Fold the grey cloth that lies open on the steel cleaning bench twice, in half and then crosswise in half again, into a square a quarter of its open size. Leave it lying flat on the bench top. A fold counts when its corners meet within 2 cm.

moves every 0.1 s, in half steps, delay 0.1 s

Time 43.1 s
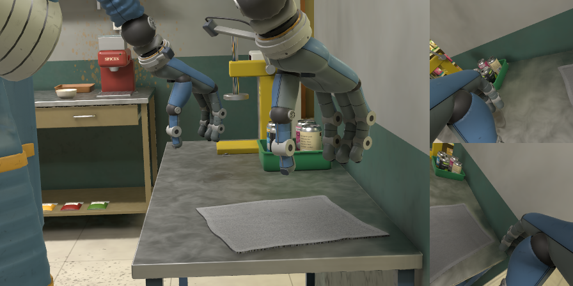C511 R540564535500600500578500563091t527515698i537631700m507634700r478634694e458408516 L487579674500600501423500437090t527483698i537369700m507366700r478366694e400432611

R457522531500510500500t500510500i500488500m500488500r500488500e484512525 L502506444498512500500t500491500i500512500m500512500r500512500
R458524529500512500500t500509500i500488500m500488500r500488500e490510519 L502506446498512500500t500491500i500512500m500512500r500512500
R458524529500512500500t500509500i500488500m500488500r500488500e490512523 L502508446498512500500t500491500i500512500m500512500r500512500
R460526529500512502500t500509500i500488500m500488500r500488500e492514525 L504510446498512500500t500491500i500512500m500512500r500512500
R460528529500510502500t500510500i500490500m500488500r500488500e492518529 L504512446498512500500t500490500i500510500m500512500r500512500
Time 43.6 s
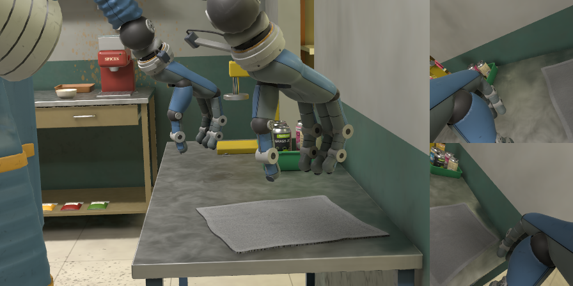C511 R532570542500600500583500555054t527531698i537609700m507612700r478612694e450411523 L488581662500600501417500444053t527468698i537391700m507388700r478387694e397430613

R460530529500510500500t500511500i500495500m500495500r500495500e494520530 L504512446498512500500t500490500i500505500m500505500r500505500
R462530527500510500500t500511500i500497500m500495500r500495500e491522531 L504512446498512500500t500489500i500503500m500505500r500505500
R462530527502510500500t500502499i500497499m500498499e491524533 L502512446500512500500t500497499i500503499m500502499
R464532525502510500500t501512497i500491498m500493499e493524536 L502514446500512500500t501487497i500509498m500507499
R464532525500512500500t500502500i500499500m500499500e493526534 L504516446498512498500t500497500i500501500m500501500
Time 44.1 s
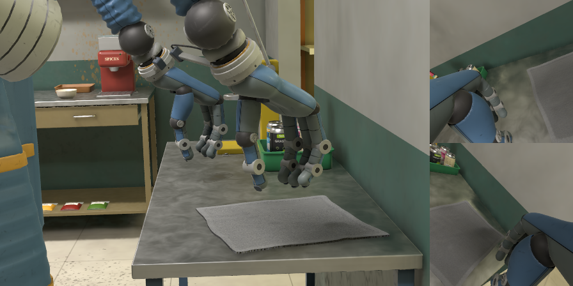C511 R524577548500600500587500549031t527544697i537600699m507603699r478604694e446416530 L489584651500600501413500451030t527455697i537400699m507397699r478396694e396431614

R464534525500512500500t501512498i500496499m500498499e495528536 L504518448498512500500t500488498i500504499m500502499
R464536525500512500500t499498501i500505501m500502500e493530538 L504520448498512500500t499503501i500495501m500498500
R466538523500510500500t500503500i500499500m500499500e499532536 L504520450498512500500m500499501
R468538524500510500500t499495501i500504501m500501501e508528529 L502520448498512500500
R468538522500510502500t499497501e518526524 L502522450498512500500t500502501
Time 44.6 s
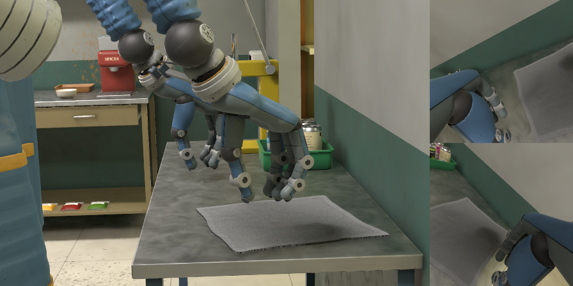C511 R518585553501600499591500541025t527550697i537600699m507602699r478604694e442421537 L491589641500600500409500459029t526452697i537398699m507397700r478396694e397433617

R470540522502512502500e524526522 L504524450498512498500
R472540520502512500500e526528522 L504526452498512500500
R472544518500512500500e530530522 L504530454500512500500
R474542518500510500500e530530522 L503530458500512500500
R477540514500510500500e530530522 L501530462500514500500
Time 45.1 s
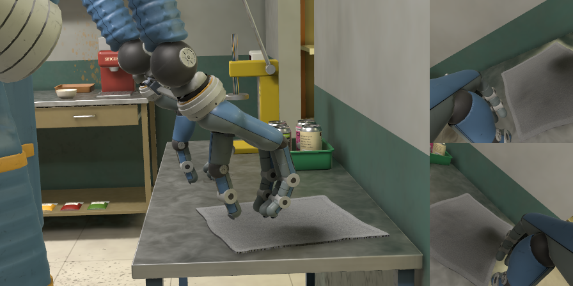C511 R513593557501600500594499533030t526546698i537602699m507603699r478604694e444425540 L492594632500600500406500466030t526453698i537397699m507397700r478396694e398437619

R481534513500510500500e528528522 L501528468498512498500
R485530509500512500500e527526518 L502524476498512498500
R489522507500510500500 L499520484498510498500
R492516503502508502500 L499514488498510500500
R494508502e513512509 L499506492
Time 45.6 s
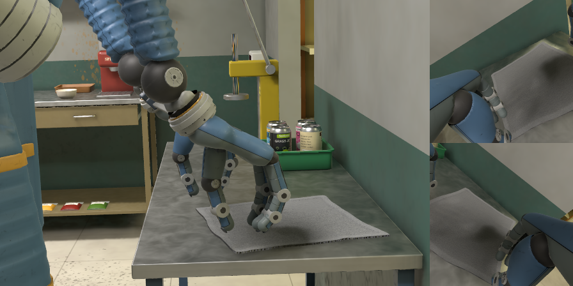C511 R510600559501600499597500525030t526546698i537602699m507603699r478604694e448430545 L492600627500600500403500474030t526453698i537397699m507397700r478396694e399443625

Re512508505 L498502494500504500500
R496500498500502500500e508508505
hold
hold
hold
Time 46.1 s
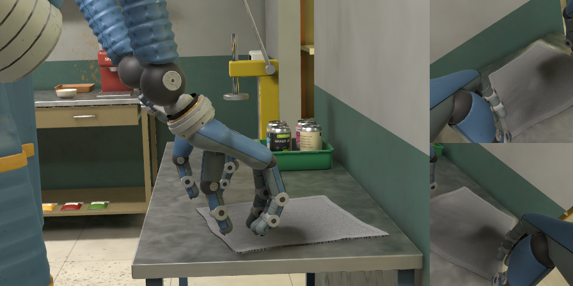C511 R510601559500600500597500524030t526546698i537602699m507603699r478604694e449430545 L492601626500600500403500476030t526453698i537397699m507397700r478396694e399444626

hold
hold
hold
R498494498 L498494498
L496494498
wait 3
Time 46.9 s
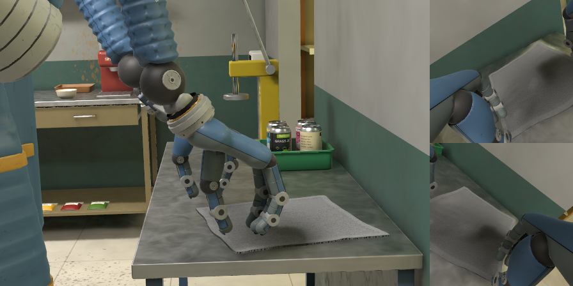C511 R509601559500600500597500524030t526546698i537602699m507603699r478604694e449430544 L492601626500600500403500476030t526453698i537397699m507397700r478396694e398443626

R498500498 L498500500
R498514498e532516507 L498514498
R498532496e559528509 L498530498
R498544496e580536506 L498544496
R498546496e586540505 L500546498
R500538496e576534500 L498538498
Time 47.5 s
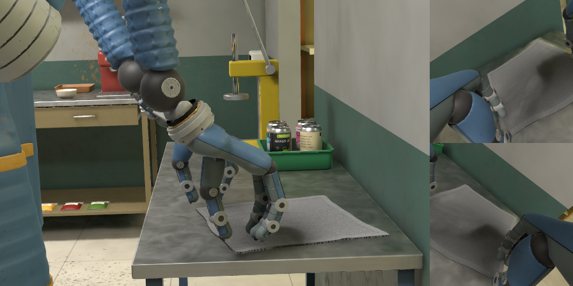C511 R509606559500600500597500524030t526546698i537602699m507603699r478604694e459434545 L492606626500600500403500476030t526453698i537397699m507397700r478396694e400449628

R498526498e560526499 L498524498
L496512498
Ri500502501
R496508498m500501501
Lm500499500
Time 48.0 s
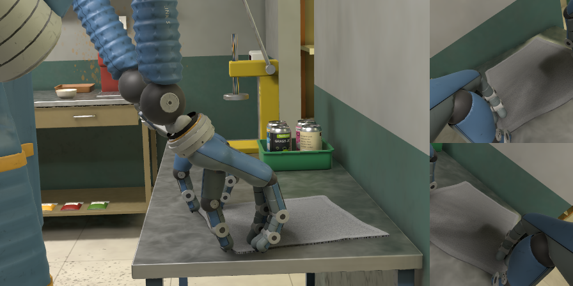C511 R510609559501600500597499524030t526547698i537602699m507602699r478604694e466436544 L493609626501600500403501476029t526453698i537398699m507398699r478396694e401451630

Rm500501501 Li501498501
Ri501502501
R496506498t500505500i500496500m500496500r500495500 Lt500495500i500503501m500504501r500505500
R496504498 L496506496i500504501
Rt500505500i500495500m500495500r500495500 L496504496t500494500i500505500m500505500r500505500
R496502498t500505500i500496500m500496500r500495500 Lt500495500i500506500m500505500r500505500
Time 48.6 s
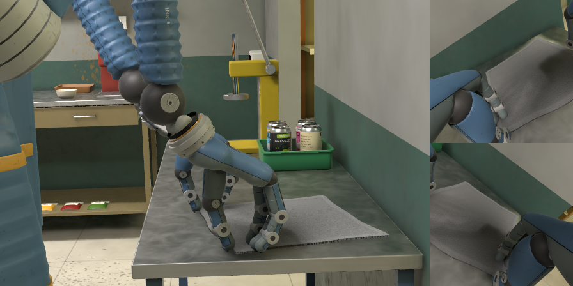C511 R510609559501600500597499524022t526550698i537598700m507598699r478599694e466436544 L493609626501600500403501476020t527448698i537402700m507402700r478401694e400451630

Rt500505500i500496500m500496500r500495500 L492504495t500495500i500506500m500505500r500505500
R494502496t500505500i500495500m500496500r500495500 Lt500495500i500506500m500505500r500505500
Rt500505499i500496500m500496500r500495500 Lt500495500i500506500m500505500r500505500
Rt500505499i500496500m500496500r500495500 L494502496t499495500i500506500m500505500r500505500
Rt500505500i500496500m500496500r500494500 Lt499495500i500506500m500505500r500505500
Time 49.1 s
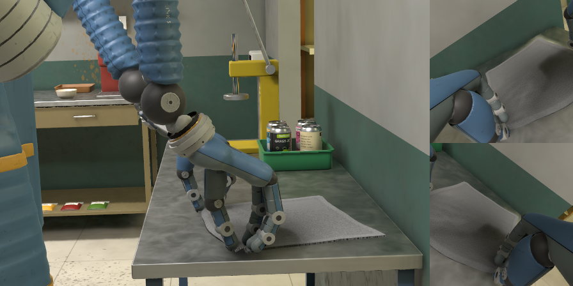C511 R510609559501600500597499524007t526558698i537591699m507591699r478590694e466436544 L493609626501600500403501476004t527440698i537412700m507410700r478409694e400451630

Ri500496500m500496500r500494500 L494504496t500495500i500506500m500505500r500505500
R496502498t500503500i500496500m500496500r500494500 Lt500494499i500507499m500505500r500505500
Rt500505500i500496500m500496501r500494500 Lt500497499i500502499m500505500r500505500
Ri500495500m500496501 Lm500505500r500505500
Rt500506500i501500500m500495500 Lt501489497i500508498m500501499
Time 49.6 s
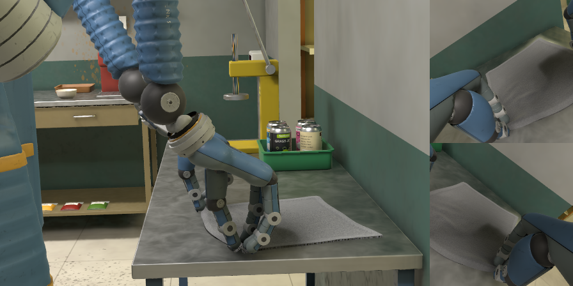C511 R510609559501600500597499524000t527561699i537587700m507586700r478582694e466436544 L493609626501600500403501476000t526440699i537414701m507416700r478416694e400451630

Rt500504499i500498500m500499500 L496502498t502476492i499516495m500504497
R496502498t501517495i500490497m500496498 Lt504464486i499522491m500507495
Rt503530489i499482494m500492496 L496504498t504461484i498524490m500509495
Rt504539484i499477491m501490495
Ri498477490 Lm501506497
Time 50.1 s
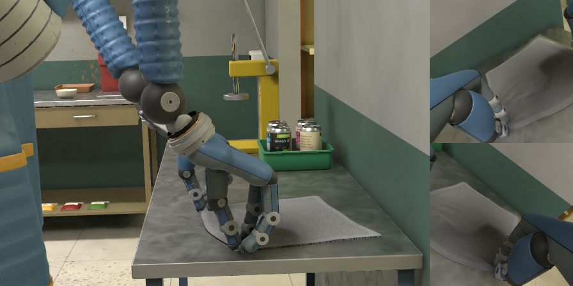C511 R510609559501600500597499524000t527563699i537586701m507582699r478581694e466436544 L493609626501600500403500476000t526438699i537415701m507419698r478419694e400451630

Rt504538484m501491495
L496502500m501506497
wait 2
R479496490e510500495 L479496492
R461488485e517492485 L459488489
R445484482e524488480 L443484483
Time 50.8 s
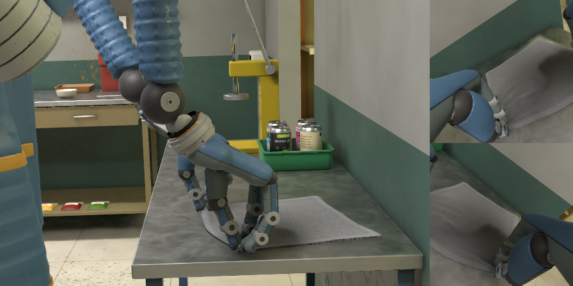C511 R509609559500600500597500524000t526564698i535586701m507582699r478581694e467435543 L491609625500600500403500476000t526438699i536415701m507419698r478419694e399450631

R439480481e528488476 L439480481
R441476481e532484470 L441474481
R449470484e531480464 L451470484
R471466492e523472462 L473466492
R494462498e511466463 L496462500
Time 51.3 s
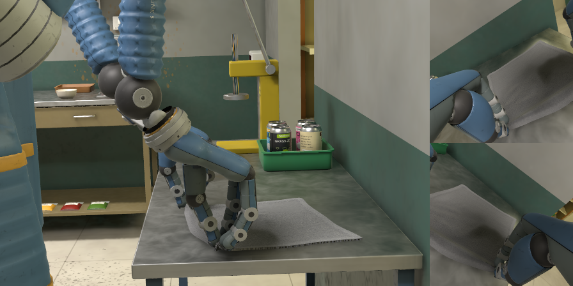C511 R498604555501600500597499524000t526564698i535586701m507582699r478581694e471431537 L481604622501600500403501476000t526438699i536415701m507419698r478419694e392444633

R524454506500498504500e504458456 L522454506
R545444512e496450450 L543444513500498502500
R571434520500496502500e494446443 L567436517
R592432523e494452445 L586432523500496502500
R608440529e501468458 L604440526
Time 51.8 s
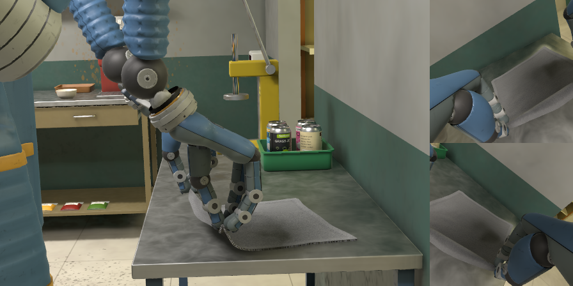C511 R505595558500600499597501525000t526564698i535586701m507582699r478581694e470421526 L487595624500600499403500475000t526438699i536415701m507419698r478419694e395436623

R618452533502498498500e510486473 L614450531502496500500
R622468536502496498500e523504490 L620466534
R626480536e534520503 L622480534
R626498536e547536514 L620500536504496496500
R624514534500498496500e558552523 L618518534
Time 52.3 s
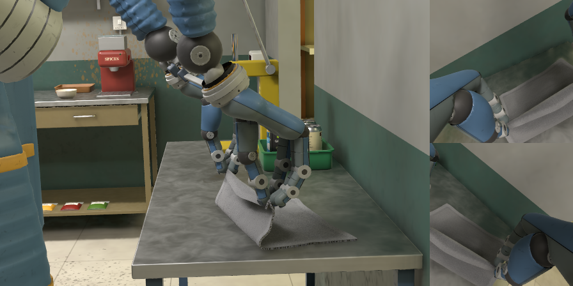C511 R530588565498600500596502528000t526564698i535586701m507582699r478581694e474419522 L511587631498600498404497474000t526438699i536415701m507419698r478419694e411440604

R618534534 L612538533504496496500
R608550531500498494500 L604554530504496494500
R588564525500498494500 L584564523504496494500
R567568519502498494500 L563570517504496494500
R541560513 L539560511e531592515
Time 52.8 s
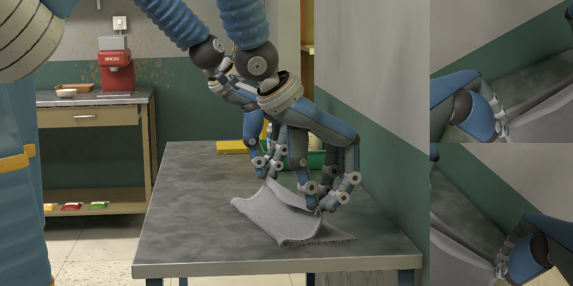C511 R551595571498600499596503529000t526564698i535586701m507582699r478581694e484429526 L531595637497600498404497472000t526438699i536415701m507419698r478419694e424457598

R522546506 L519548508
R508528503 L506530504
hold
hold
L496500502500498498500
